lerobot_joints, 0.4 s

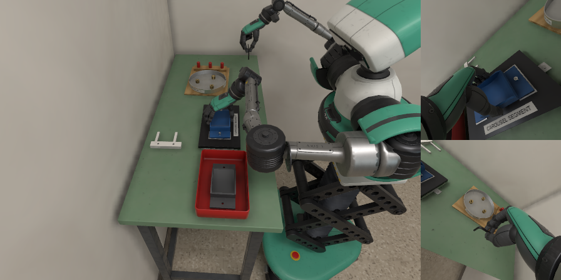R joints 129 119 -92 117 89 -80 -2, 354 -515 175, 1 0 -100, 100 0 1, 0, tips 15 39 124, 24 54 125, 7 53 125, -10 43 56, -22 41 51. L joints 92 0 -89 92 47 -93 88, 473 -145 50, -1 3 -100, -100 1 1, 76, tips 15 0 125, 21 -92 126, 4 -92 126, -12 -91 121, -27 -91 109. Torso joints 211. Base. Camera 448 622 695, 6 -70 -71, -100 -7 -2
{"right_j1.pos": 129.2, "right_j2.pos": 118.9, "right_j3.pos": -92.4, "right_j4.pos": 117.3, "right_j5.pos": 89.1, "right_j6.pos": -80.1, "right_j7.pos": -1.8, "right_grip.pos": 0, "right_thumb_x.pos": 14.9, "right_thumb_y.pos": 38.7, "right_thumb_z.pos": 124.3, "right_index_x.pos": 23.6, "right_index_y.pos": 53.8, "right_index_z.pos": 125.3, "right_middle_x.pos": 7.2, "right_middle_y.pos": 53.5, "right_middle_z.pos": 125.4, "right_ring_x.pos": -10.3, "right_ring_y.pos": 43.1, "right_ring_z.pos": 55.8, "right_little_x.pos": -22.1, "right_little_y.pos": 41.4, "right_little_z.pos": 50.8, "left_j1.pos": 92.4, "left_j2.pos": 0.4, "left_j3.pos": -88.5, "left_j4.pos": 91.6, "left_j5.pos": 46.8, "left_j6.pos": -92.9, "left_j7.pos": 88.0, "left_grip.pos": 80, "left_thumb_x.pos": 15.3, "left_thumb_y.pos": -0.3, "left_thumb_z.pos": 125.1, "left_index_x.pos": 21.2, "left_index_y.pos": -91.7, "left_index_z.pos": 125.7, "left_middle_x.pos": 3.8, "left_middle_y.pos": -91.7, "left_middle_z.pos": 125.6, "left_ring_x.pos": -12.3, "left_ring_y.pos": -91.1, "left_ring_z.pos": 121.2, "left_little_x.pos": -27.5, "left_little_y.pos": -90.6, "left_little_z.pos": 108.7, "t1.pos": 210.9, "forward.pos": 0.0, "left.pos": 0.0, "turn_left.pos": 0.0}

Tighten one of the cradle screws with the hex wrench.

{"right_j1.pos": 129.2, "right_j2.pos": 118.9, "right_j3.pos": -92.4, "right_j4.pos": 117.3, "right_j5.pos": 89.2, "right_j6.pos": -80.2, "right_j7.pos": -1.8, "right_grip.pos": 0, "right_thumb_x.pos": 16.2, "right_thumb_y.pos": 54.8, "right_thumb_z.pos": 118.2, "right_index_x.pos": 22.1, "right_index_y.pos": 45.6, "right_index_z.pos": 122.0, "right_middle_x.pos": 5.9, "right_middle_y.pos": 45.0, "right_middle_z.pos": 120.9, "right_ring_x.pos": -10.4, "right_ring_y.pos": 43.2, "right_ring_z.pos": 55.6, "right_little_x.pos": -21.7, "right_little_y.pos": 41.4, "right_little_z.pos": 50.8, "left_j1.pos": 92.5, "left_j2.pos": 0.4, "left_j3.pos": -88.5, "left_j4.pos": 91.6, "left_j5.pos": 46.8, "left_j6.pos": -93.0, "left_j7.pos": 88.0, "left_grip.pos": 86, "left_thumb_x.pos": 15.2, "left_thumb_y.pos": 3.3, "left_thumb_z.pos": 124.9, "left_index_x.pos": 21.3, "left_index_y.pos": -95.5, "left_index_z.pos": 125.6, "left_middle_x.pos": 3.7, "left_middle_y.pos": -95.5, "left_middle_z.pos": 125.7, "left_ring_x.pos": -12.2, "left_ring_y.pos": -94.9, "left_ring_z.pos": 121.2, "left_little_x.pos": -28.5, "left_little_y.pos": -94.1, "left_little_z.pos": 107.9, "t1.pos": 211.0, "forward.pos": 0.1, "left.pos": 0.0, "turn_left.pos": 0.0}
